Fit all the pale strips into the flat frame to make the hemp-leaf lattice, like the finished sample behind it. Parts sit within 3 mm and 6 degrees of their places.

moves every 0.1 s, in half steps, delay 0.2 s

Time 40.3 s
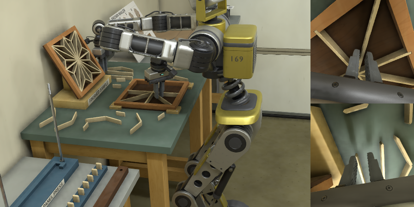C525 R424694758500600500530500595022e496639762 L489695681495599510412500452012e454611622

R534498487502500504500 L457484397494514496500
R536498487502500505500 L454500391492516497500e527508368
R530496484502500505500 L452506392492516497500e539512371
R519498483501500506500 L456510395492516497500e548518381
R507500482501502506500 L459518402492514497500
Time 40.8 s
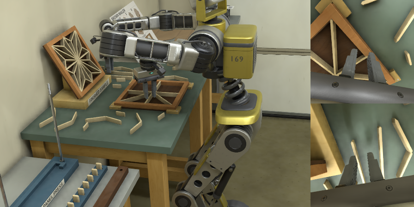C525 R433693754496600502530500596022e505641773 L478688656498600505407500464021e460609585

R502504486502502505500 L469524424493512499500
R500506491502500504500 L480526454
R498506496 L491520480
L496510495498502501500
hold
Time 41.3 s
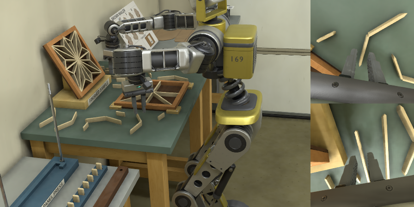C525 R434694751491600503530500595022e507642774 L469693636500600500404500473021e469615567

hold
hold
R498510501 L502508495
R496518502501500502500 L502516490
R498524501 L503522492
